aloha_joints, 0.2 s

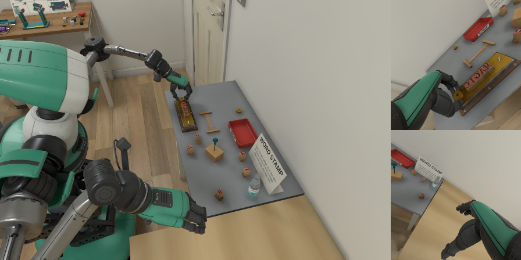R joints 130 85 -69 114 -90 94 -150, 490 -359 226, 0 0 -100, 100 0 0, 96, tips 15 -12 123, 21 106 124, 4 106 125, -13 107 122, -28 104 102. L joints 131 85 -102 125 73 -66 41, 535 303 45, -1 -1 -100, -100 4 1, 22, tips 16 -30 123, 24 -67 125, 5 -66 124, -9 -40 61, -21 -39 55. Torso joints 85. Camera 521 -605 765, 6 69 -72, 99 -10 -1
[2.278, 1.491, -1.779, 2.183, 1.268, -1.156, 0.719, 0.23, 0.016, -0.030, 0.123, 0.024, -0.067, 0.125, 0.005, -0.066, 0.124, -0.009, -0.040, 0.061, -0.021, -0.039, 0.055, 2.275, 1.478, -1.204, 1.998, -1.572, 1.636, -2.627, 1.00, 0.015, -0.012, 0.123, 0.021, 0.106, 0.124, 0.004, 0.106, 0.125, -0.013, 0.107, 0.122, -0.028, 0.104, 0.102, 0.085]

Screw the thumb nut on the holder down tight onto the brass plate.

[2.372, 1.356, -1.889, 2.216, 1.088, -1.419, 1.314, 0.21, 0.017, -0.030, 0.123, 0.024, -0.067, 0.125, 0.005, -0.065, 0.124, -0.009, -0.040, 0.060, -0.021, -0.039, 0.055, 2.212, 1.477, -1.143, 1.999, -1.577, 1.638, -2.627, 1.00, 0.015, -0.012, 0.123, 0.021, 0.106, 0.124, 0.004, 0.106, 0.125, -0.013, 0.107, 0.122, -0.028, 0.104, 0.102, 0.086]
